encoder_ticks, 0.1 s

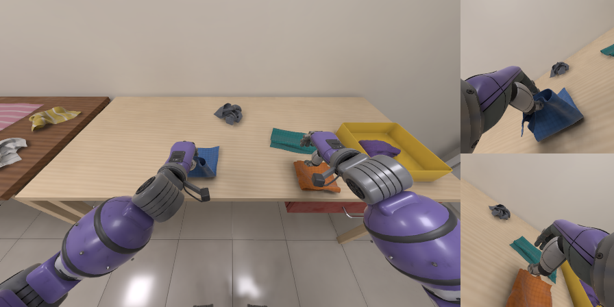R joints 27 41 -6 135 12 -65 34, 502 -241 929, 44 0 -90, 90 0 44, 44, tips 14 17 124, 21 76 125, 4 76 125, -12 77 122. L joints 41 36 -41 134 -17 -75 55, 493 119 905, 51 0 -86, -86 0 -51, 2, tips 15 -38 124, 21 -54 125, 4 -55 125, -13 -49 122. Torso joints 413. Base. Head 0 48. Camera 171 0 1291, 67 0 -74, 0 -100 0
2359,2509,1979,3579,2189,1308,2437,44,14,17,124,21,76,125,4,76,125,-12,77,122,2517,2458,1578,3575,1860,1200,2679,2,15,-38,124,21,-54,125,4,-55,125,-13,-49,122,413,0,0,2048,2049,2594

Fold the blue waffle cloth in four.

2359,2509,1979,3579,2190,1308,2437,44,15,17,124,21,77,125,4,76,125,-12,77,121,2574,2439,1593,3538,1957,1162,2641,1,15,-39,124,21,-54,125,4,-55,125,-13,-49,122,413,0,0,2048,2049,2594
